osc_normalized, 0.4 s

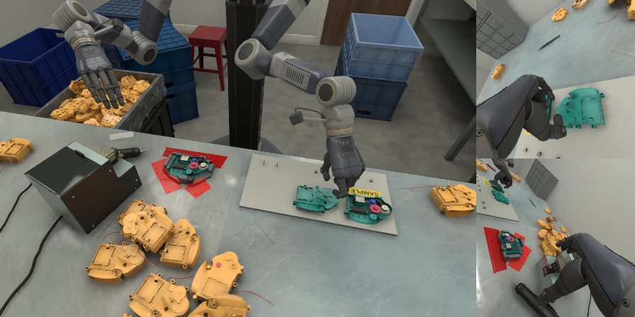R 513 -240 193, 24 24 -94, 66 67 34, 96, tips 15 -12 123, 21 106 124, 4 106 125, -13 107 122, -28 104 102. L 582 350 60, 0 0 -100, -90 -44 0, 18, tips 17 -24 107, 17 -70 108, 6 -44 74, -10 -40 66, -21 -39 60. Base. Camera 1067 217 611, -69 -15 -71, -22 98 0

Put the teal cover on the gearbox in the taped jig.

[0.000, 0.000, 0.000, 0.000, 0.000, 0.000, -1.00, 0.000, 0.000, 0.000, 0.000, 0.000, 0.000, 0.000, 0.000, 0.000, 0.000, 0.000, 0.000, 0.000, 0.000, 0.000, 0.005, 0.018, -0.025, 0.008, 0.002, 0.020, 0.63, 0.000, 0.000, 0.000, 0.000, 0.000, 0.000, 0.000, 0.000, 0.000, 0.000, 0.000, 0.000, 0.000, 0.000, 0.000, 0.000, 0.000, 0.000]
